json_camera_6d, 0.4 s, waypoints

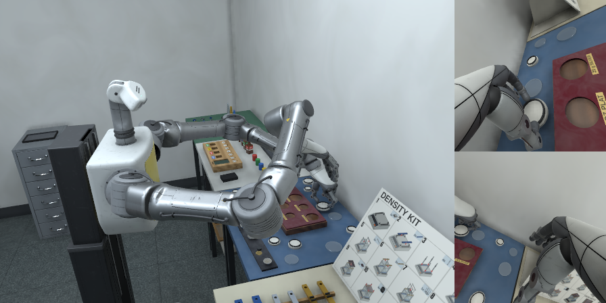R 273 81 1206, 6 91 40, 100 -9 4, 104, tips 9 -10 133, 25 112 135, 7 113 135, -11 113 131. L 383 211 1507, 6 91 40, -67 -26 69, 26, tips 15 -21 123, 17 -78 124, 7 -48 68, -11 -47 60. Base. Camera 851, -6 -91 -40
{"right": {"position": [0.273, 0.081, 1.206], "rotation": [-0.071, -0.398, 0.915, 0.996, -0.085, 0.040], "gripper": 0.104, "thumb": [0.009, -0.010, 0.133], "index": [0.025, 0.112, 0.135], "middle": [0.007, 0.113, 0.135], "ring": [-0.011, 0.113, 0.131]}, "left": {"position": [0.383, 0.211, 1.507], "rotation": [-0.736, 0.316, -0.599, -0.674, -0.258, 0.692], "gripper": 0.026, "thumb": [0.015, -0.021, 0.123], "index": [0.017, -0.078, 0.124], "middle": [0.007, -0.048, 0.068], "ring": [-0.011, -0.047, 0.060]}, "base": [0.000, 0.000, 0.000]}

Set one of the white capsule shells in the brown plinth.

{"right": {"position": [0.273, 0.081, 1.206], "rotation": [-0.071, -0.397, 0.915, 0.996, -0.084, 0.041], "gripper": 0.104, "thumb": [0.009, -0.010, 0.133], "index": [0.025, 0.112, 0.135], "middle": [0.007, 0.113, 0.135], "ring": [-0.011, 0.113, 0.131]}, "left": {"position": [0.365, 0.175, 1.503], "rotation": [-0.689, 0.332, -0.644, -0.722, -0.238, 0.650], "gripper": 0.011, "thumb": [0.016, -0.030, 0.121], "index": [0.018, -0.070, 0.121], "middle": [0.007, -0.048, 0.068], "ring": [-0.011, -0.047, 0.060]}, "base": [0.000, 0.000, 0.000]}
